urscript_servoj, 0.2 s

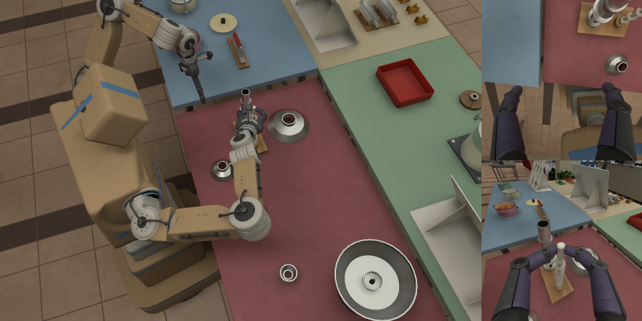R joints 119 37 -109 115 -20 -14 -154, 506 -28 1023, 56 72 -42, 79 -61 0, 7, tips 0 -13 145, 0 10 145. L joints 146 19 -116 102 -73 45 -103, 374 187 1007, 2 0 -100, -3 -100 0, 126, tips 0 75 146, 0 -74 147. Torso joints 380. Base. Camera 98 -764 2153, 21 45 -87, 88 -47 -3
servoj([2.0688, 0.6379, -1.9002, 2.0016, -0.3486, -0.2443, -2.6943]) # right
rq_move(241) # right
set_thumb([0.000, -0.013, 0.145]) # right
set_index([0.000, 0.010, 0.145]) # right
servoj([2.5496, 0.3322, -2.0265, 1.7808, -1.2794, 0.7858, -1.7980]) # left
rq_move(0) # left
set_thumb([0.000, 0.075, 0.146]) # left
set_index([0.000, -0.074, 0.147]) # left
set_torso([0.380])
set_base([0.000, 0.000, 0.0000])

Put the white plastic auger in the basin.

servoj([2.0986, 0.6339, -1.8838, 1.9922, -0.3764, -0.2199, -2.6648]) # right
rq_move(255) # right
set_thumb([0.000, 0.006, 0.135]) # right
set_index([0.000, -0.017, 0.130]) # right
